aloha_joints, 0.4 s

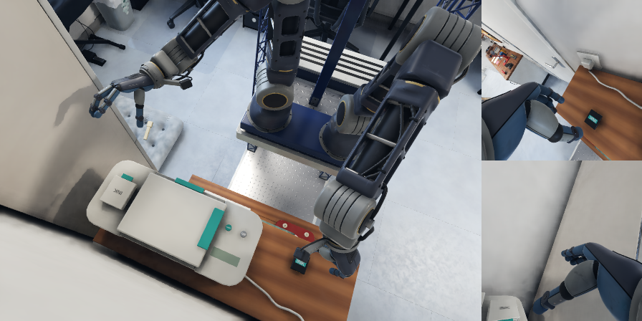R joints 70 -3 11 139 131 61 -118, 553 -402 280, 87 3 -49, 43 -54 72, 81, tips 13 -10 103, 18 89 104, 3 90 105, -11 90 102. L joints 17 9 27 103 -28 62 96, 649 131 193, 3 -28 -96, -30 -92 26, 35, tips 12 -7 104, 13 -72 106, 5 -37 63, -9 -34 55. Torso joints 703. Camera 773 -25 838, -38 -14 -91, -39 92 2
[0.300, 0.164, 0.464, 1.796, -0.495, 1.088, 1.668, 0.43, 0.012, -0.007, 0.104, 0.013, -0.072, 0.106, 0.005, -0.037, 0.063, -0.009, -0.034, 0.055, 1.214, -0.059, 0.189, 2.423, 2.283, 1.057, -2.064, 1.00, 0.013, -0.010, 0.103, 0.018, 0.089, 0.104, 0.003, 0.090, 0.105, -0.011, 0.090, 0.102, 0.703]

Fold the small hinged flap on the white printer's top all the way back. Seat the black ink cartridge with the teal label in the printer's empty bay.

[0.112, 0.401, 0.427, 1.683, -0.685, 1.373, 1.937, 0.43, 0.013, -0.007, 0.105, 0.013, -0.072, 0.106, 0.005, -0.037, 0.063, -0.009, -0.034, 0.055, 1.144, 0.104, 0.238, 2.378, 2.360, 1.112, -2.390, 1.00, 0.013, -0.010, 0.103, 0.018, 0.089, 0.104, 0.003, 0.090, 0.105, -0.011, 0.090, 0.102, 0.703]
